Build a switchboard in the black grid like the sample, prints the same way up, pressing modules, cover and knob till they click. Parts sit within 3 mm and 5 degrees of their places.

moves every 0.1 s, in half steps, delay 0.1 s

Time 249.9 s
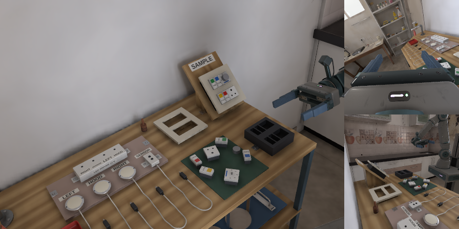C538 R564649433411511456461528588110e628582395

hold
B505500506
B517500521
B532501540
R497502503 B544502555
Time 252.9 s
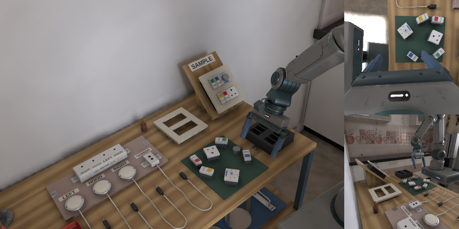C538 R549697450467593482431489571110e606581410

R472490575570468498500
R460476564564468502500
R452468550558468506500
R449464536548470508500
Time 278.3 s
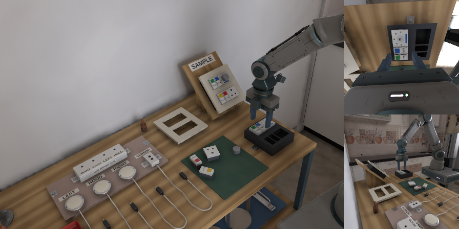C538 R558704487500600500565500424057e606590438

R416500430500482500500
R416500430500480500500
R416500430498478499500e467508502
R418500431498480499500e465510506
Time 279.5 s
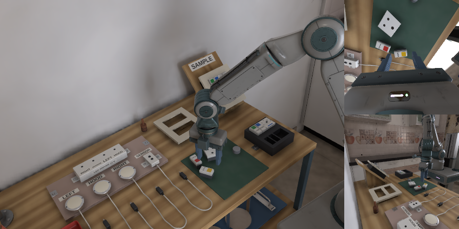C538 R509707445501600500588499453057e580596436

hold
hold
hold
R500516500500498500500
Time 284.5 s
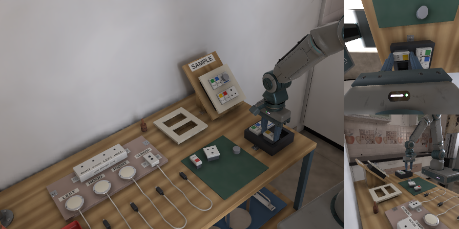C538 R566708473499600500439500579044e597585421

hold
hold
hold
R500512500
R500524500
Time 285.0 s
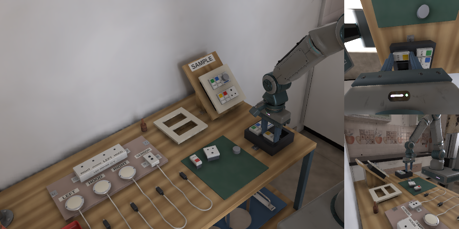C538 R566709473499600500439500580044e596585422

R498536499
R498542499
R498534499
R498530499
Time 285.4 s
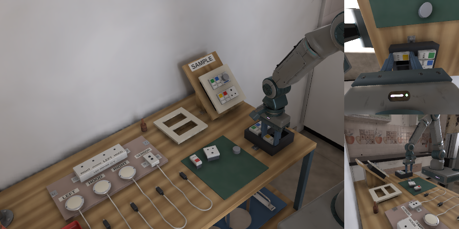C538 R566713473499600500439500580044e594587425

hold
hold
R500516500
R502504501500500500513
R502500501
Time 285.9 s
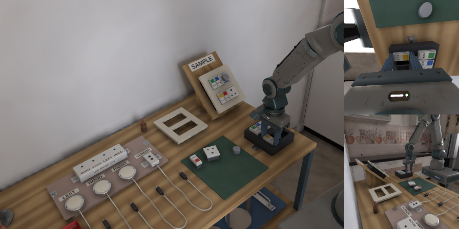C538 R566713473499600500439499580044e595587425

hold
hold
R500496500
R498480499
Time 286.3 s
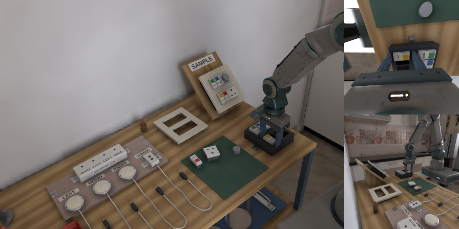C538 R566713473499600500439500580057e595587425

R490462498
R461458491500502500500
R427466484
R403482479500504500500
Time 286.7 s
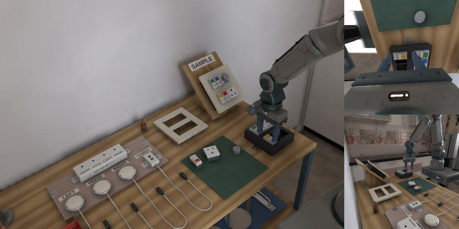C538 R561706472499600500440499580057e596585421

R396494476500504500500e464512509
R392500474500506500500
R393502477500506500500
R392502474500506500500
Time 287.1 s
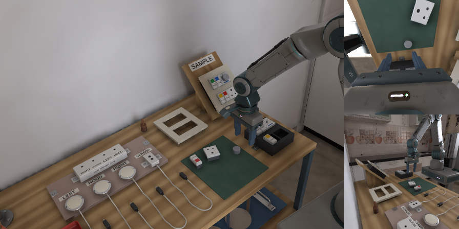C538 R539704467500600500443500582057e589587422

R394502475499506502500
R393500477499506502500
R393500477
R396504476500504500500
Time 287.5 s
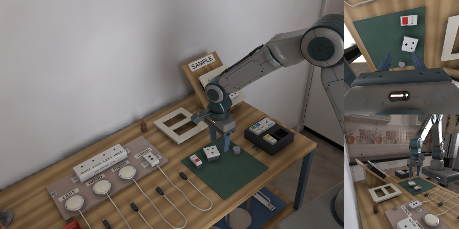C538 R517704461500600500447500585057e577592423

R406510477
R432522486
R460532493501502503500
R484524496
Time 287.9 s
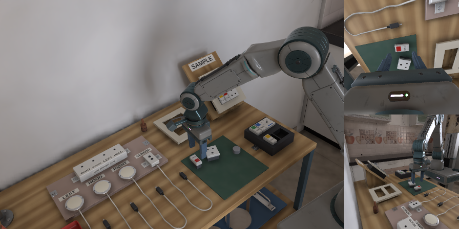C538 R500708457500600500448500585057e565599424

hold
R502500501500500500500
hold
R500502500
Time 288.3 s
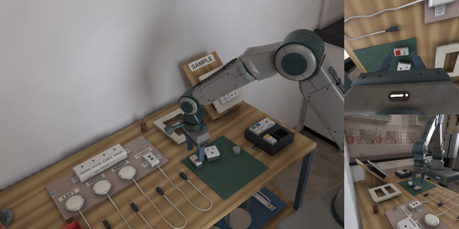C538 R499710457499600500449500586057e563600424

R500514500
R500528500500498500500
R500532500
R501528498
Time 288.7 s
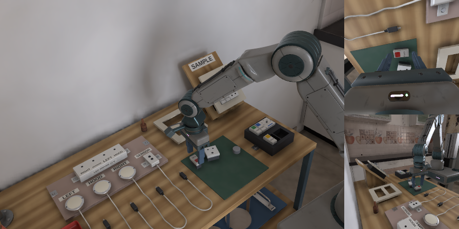C538 R499714457500600500448500585057e562601425

R501516498
R500506500
hold
R500498500500500500476
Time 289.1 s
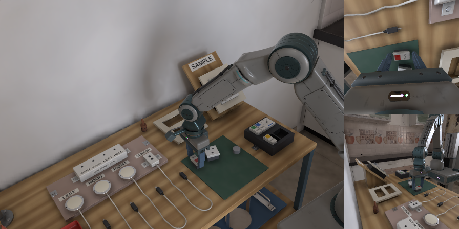C538 R499716457499600500448500585057e560603426

hold
R500500500
hold
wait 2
R500476500
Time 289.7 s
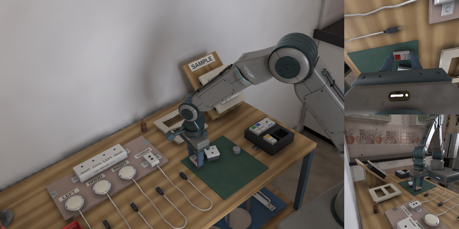C538 R499716457499600500448500585044e560603426

R504450501500496500500
R515424506500476500500
R535418510500452500500
R561440516500426500500
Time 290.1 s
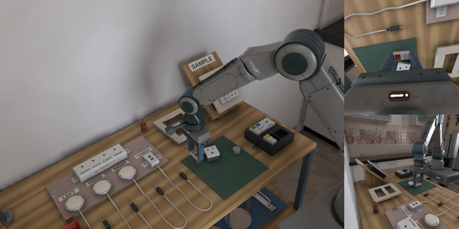C538 R500708457499600500442499582044e565599424

R580472521498408499500
R584494523498400499500e565476520
R580500521500398500500
R576500520501398498500
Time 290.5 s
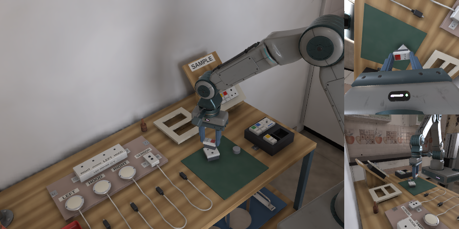C538 R514700461499600499406499534044e579592426

R572500518501398498500
R570500519499398497500
R570500519500398500500
R568500519500396500500
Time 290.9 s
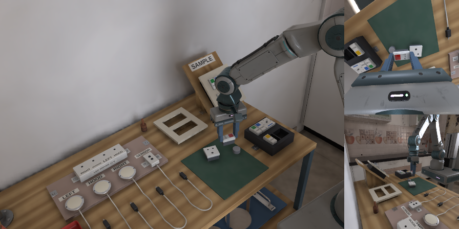C538 R529700465500600500407500462044e589589427

R569498517500398500500
R571498517501398498500
R572500520500398500500
R575500521500396500500
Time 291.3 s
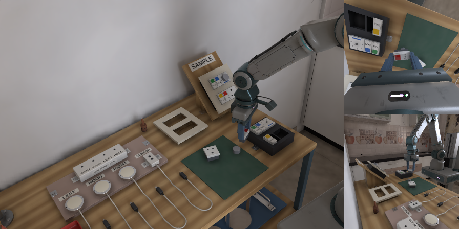C538 R544699469500600500456500410044e598587427

R580500521501398498500
R588500522501400498500
R590502523501406498500
R572516520500430500500
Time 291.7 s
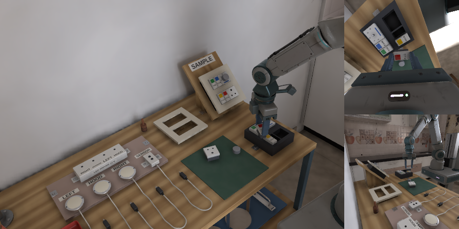C538 R560700474501600500527500404044e606585425

R547528512500456500500
R520524504498478499500
R506508502
R500500500
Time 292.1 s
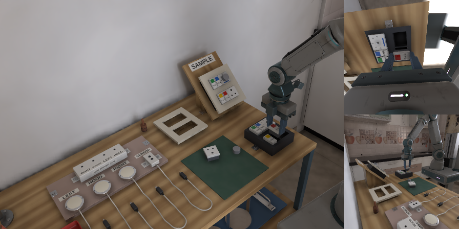C538 R571704477500600500560499420044e610585426

hold
R500502500
R500508500
R498516499
R497518501
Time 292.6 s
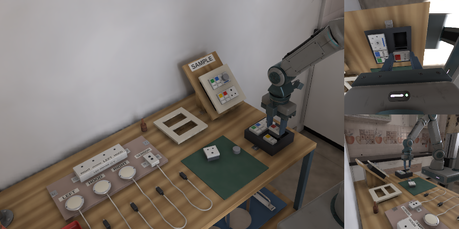C538 R571704477501600500560499420044e610585427

R497516501
R500512500
R501510498
hold
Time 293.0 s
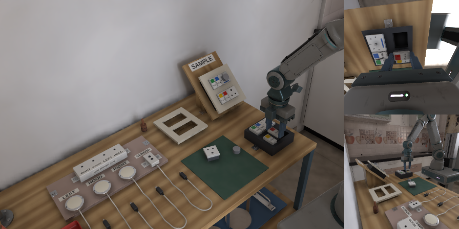C538 R571708477501600499560499420044e610586430

hold
hold
R500512500
R500524500
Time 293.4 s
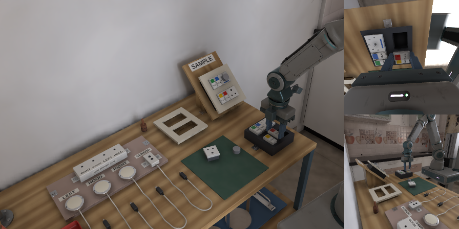C538 R571709477501600500560499420044e610587430

R500536500500498500500
R500544500
R500538500
hold
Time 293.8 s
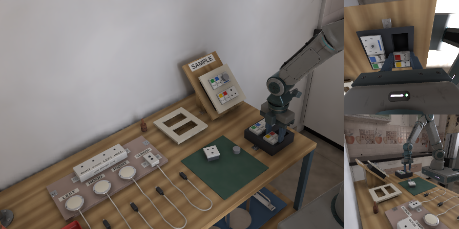C538 R571713477501600500561500421044e609588434

hold
R500516500
R502504501500500500513
R503500499
hold
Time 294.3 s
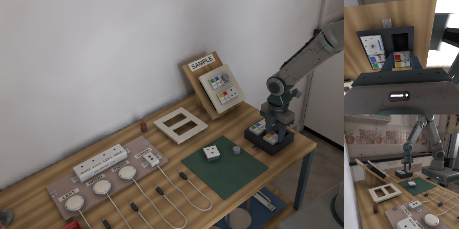C538 R571713477501600500561500421045e609588433

hold
R498496499
R496478500
R489460500500502500500
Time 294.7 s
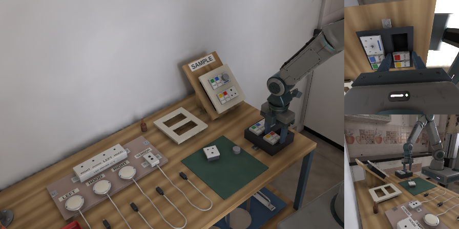C538 R571713477501600500561500421057e609588433

R460458493500508500500
R425470487500512500500
R402484482500516500500e470510516
R393494481500520500500
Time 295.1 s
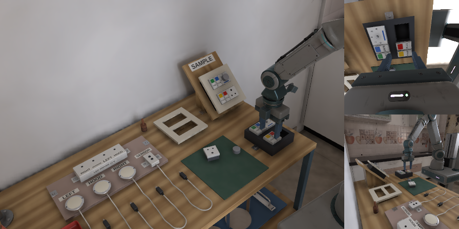C538 R563705475501600500557500418057e607586429

R392500480500524500500
R390502480500524500500
R390502480499524502500
R392500480499522502500
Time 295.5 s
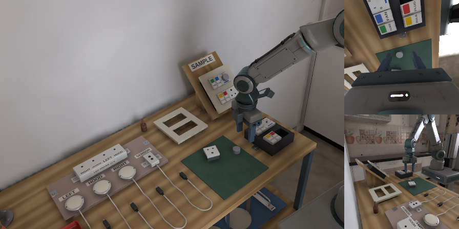C538 R541704471501600500543500410057e598590435

R395504482500520500500
R403510483500516500500
R430522487500512500500
R459530494
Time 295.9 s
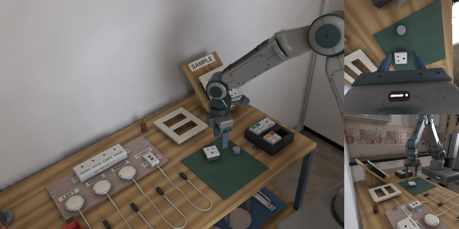C538 R519705467501600500530499405057e585596439

R484524498
hold
hold
hold
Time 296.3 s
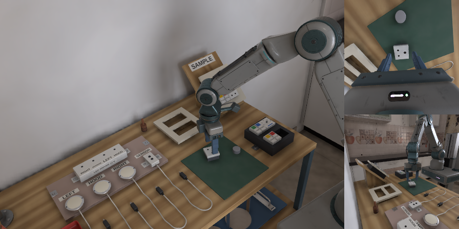C538 R513710466501600500527499404057e580599441

R500514500
R498528499
R497534501
R499528502
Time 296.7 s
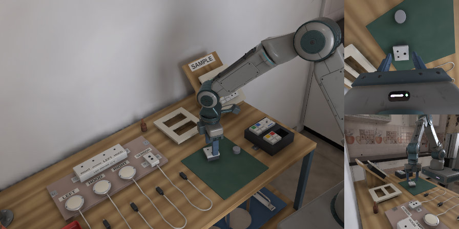C538 R513712466501600500527499404057e579600442

R502516501
hold
hold
R500500500499500502476
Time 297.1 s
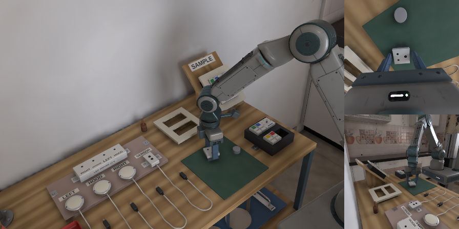C538 R513716466501600500527499404057e577602444

hold
hold
hold
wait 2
R500478500
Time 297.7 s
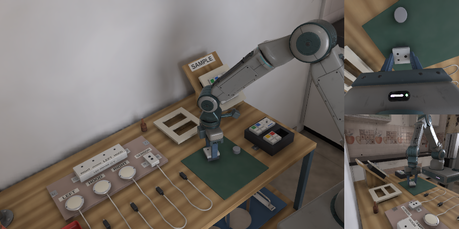C538 R513716466500600499527499404044e577602444

R502452501500504500500
R514424503500522500500
R529418507501544498500
R557440514500570500500
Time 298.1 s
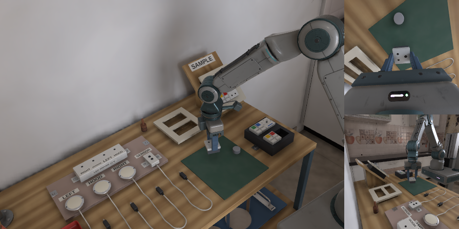C538 R515705466500600500517499402044e581598440

R581472519500588500500
R586492521500596500500
R581498519498598499500
R575500517500598500500
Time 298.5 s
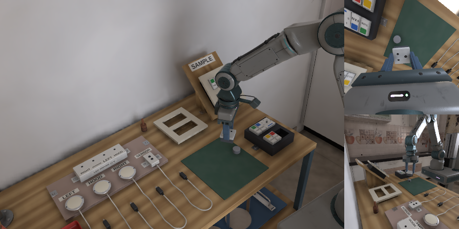C538 R530699470500600500456500410044e589591431

R575500517500598500500
R571500517500600500500
R571500517499600497500
R571500517499598497500
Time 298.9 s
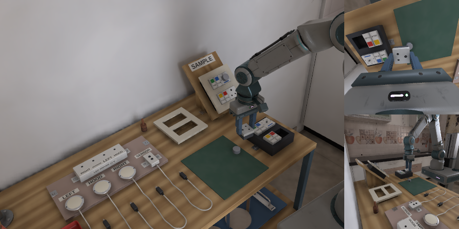C538 R545700474499600500408499461044e594587426

R572498518500598500500
R577500518500598500500
R581500519500598500500
R586500521501596498500
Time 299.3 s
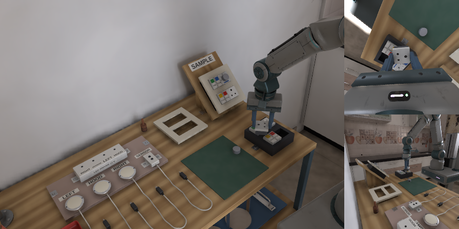C538 R561700478499600499405499531044e598585422

R589504520501590498500
R571516517500566500500
R545528511500540500500
R519522506
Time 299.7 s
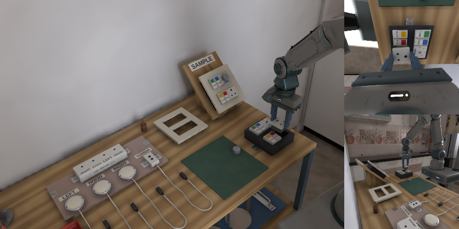C538 R577702482499600500436500577044e601584421

R506508500501504498500
hold
R500500500500500500500
hold
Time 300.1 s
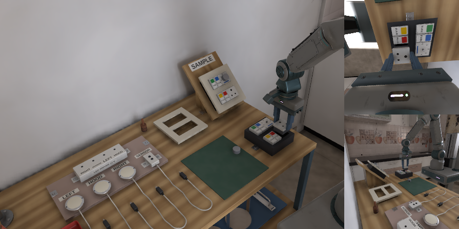C538 R578704482500600500439500579044e601585423

R498508499
R496516499
R496520499
R498516499
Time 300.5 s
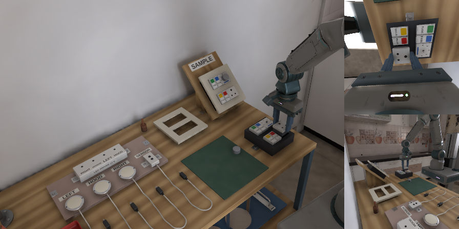C538 R578706482500600500439500579044e600585424

R500512500
R500510500
hold
hold
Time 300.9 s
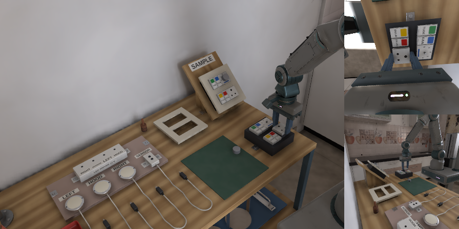C538 R578709482500600500439500579044e599586426

hold
R500510500
R500524500
R500538500
R500544500
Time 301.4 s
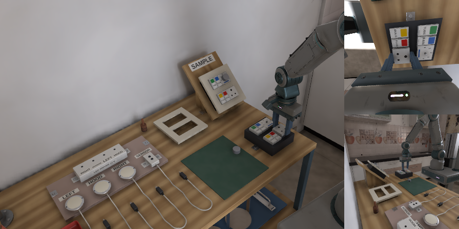C538 R578710482500600500439500579044e599587427

R500538500
R500530500
hold
hold
R500516500
